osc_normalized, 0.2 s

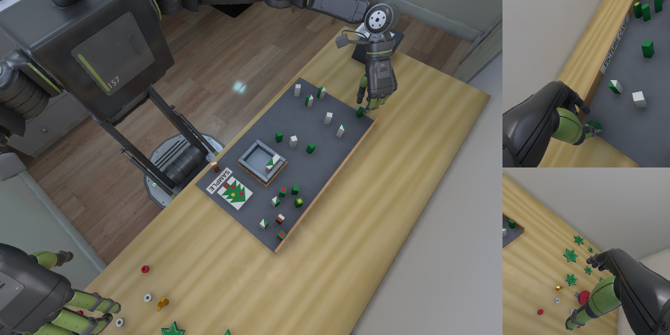R 479 -334 274, 0 0 -100, 100 0 0, 96, tips 15 -12 123, 21 106 124, 4 106 125, -13 107 122, -28 104 102. L 616 398 70, 1 -1 -100, -79 61 -1, 11, tips 15 -28 125, 15 -65 126, 7 -43 74, -10 -40 66, -21 -39 60. Base. Camera 673 -151 672, -28 28 -92, 77 64 -4

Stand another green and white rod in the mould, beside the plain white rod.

[0.000, 0.000, 0.000, 0.000, 0.000, 0.000, -1.00, 0.000, 0.000, 0.000, 0.000, 0.000, 0.000, 0.000, 0.000, 0.000, 0.000, 0.000, 0.000, 0.000, 0.000, 0.000, 0.019, 0.069, -0.019, 0.002, 0.002, -0.082, 0.78, 0.000, 0.000, 0.000, 0.000, 0.000, 0.000, 0.000, 0.000, 0.000, 0.000, 0.000, 0.000, 0.000, 0.000, 0.000, 0.000, 0.000, 0.000]
